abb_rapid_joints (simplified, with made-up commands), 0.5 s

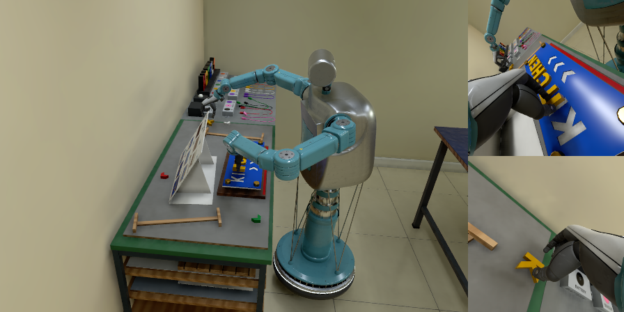R joints 105 65 -118 62 92 -35 19, 594 -576 887, 0 1 -100, 95 -30 0, 26, tips 15 18 124, 15 76 126, 6 43 74. L joints 89 36 -86 93 110 -63 -52, 474 75 913, 0 -1 -100, 20 98 -1, 2, tips 16 -35 124, 17 -57 125, 7 -45 62. Torso joints 265. Base. Camera 649 1515 1820, -9 -86 -50, -100 9 2
T_ROB_R: MoveAbsJ [105.2,65.1,-118.4,61.7,92.3,-35.2,18.6], v10, fine, tool0;
T_ROB_R: g_MoveTo 26.3;
T_ROB_R: Set_thumb [15.3,18.1,124.4];
T_ROB_R: Set_index [15.1,75.6,125.8];
T_ROB_R: Set_middle [6.3,43.3,74.3];
T_ROB_L: MoveAbsJ [89.2,35.7,-86.2,92.8,110.4,-63.0,-51.9], v10, fine, tool0;
T_ROB_L: g_MoveTo 1.5;
T_ROB_L: Set_thumb [15.6,-34.6,124.2];
T_ROB_L: Set_index [16.9,-57.0,125.4];
T_ROB_L: Set_middle [6.5,-45.3,62.3];
Set_torso [265.4];
Set_base [0.0,0.0,0.0];

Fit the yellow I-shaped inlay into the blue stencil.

T_ROB_R: MoveAbsJ [105.3,65.1,-118.5,61.8,92.1,-35.1,18.8], v10, fine, tool0;
T_ROB_R: g_MoveTo 26.5;
T_ROB_R: Set_thumb [15.7,18.2,124.4];
T_ROB_R: Set_index [15.1,75.5,125.7];
T_ROB_R: Set_middle [6.3,43.3,74.6];
T_ROB_L: MoveAbsJ [88.0,35.7,-87.1,93.2,108.2,-60.8,-49.9], v30, fine, tool0;
T_ROB_L: g_MoveTo 0.0;
T_ROB_L: Set_thumb [18.0,-50.4,119.1];
T_ROB_L: Set_index [18.8,-42.2,119.5];
T_ROB_L: Set_middle [6.5,-45.3,62.2];
Set_base [0.0,-0.2,0.0];
